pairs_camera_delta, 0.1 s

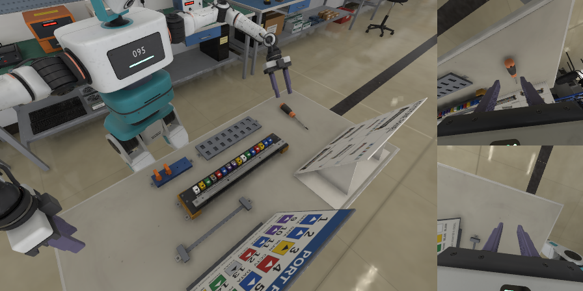R -349 224 468, 2 65 76, -73 -52 45, 40. L 329 -264 985, 31 93 18, 93 -33 15, 58. Base. Camera 679, -1 -65 -76

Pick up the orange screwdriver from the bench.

L: position x=+13 y=+15 z=+17 rotation rx=-3.8 ry=-6.0 rz=-1.9
